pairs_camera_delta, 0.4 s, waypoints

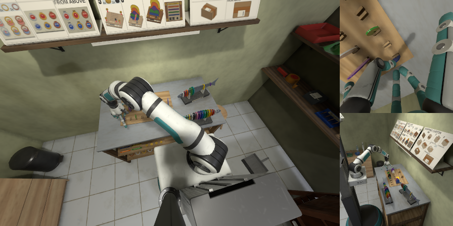R -394 23 932, 0 51 86, -98 16 -9, 13, tips 0 -15 146, 113 -37 129, 8 12 147, -8 11 147, -112 -36 129. Base. Head -14 59. Camera 896, 0 -51 -86

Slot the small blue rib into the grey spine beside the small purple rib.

position x=+0 y=+16 z=+27 rotation rx=+0.1 ry=-0.3 rz=+0.2 grip=+1 thumb thumb_x=+0 thumb_y=-1 thumb_z=-1 index index_x=+0 index_y=+0 index_z=+0 middle middle_x=+0 middle_y=+0 middle_z=+0 ring ring_x=+0 ring_y=+0 ring_z=+0 little little_x=+0 little_y=+0 little_z=+0 | base forward=+0 left=+0 turn_left=+0.0
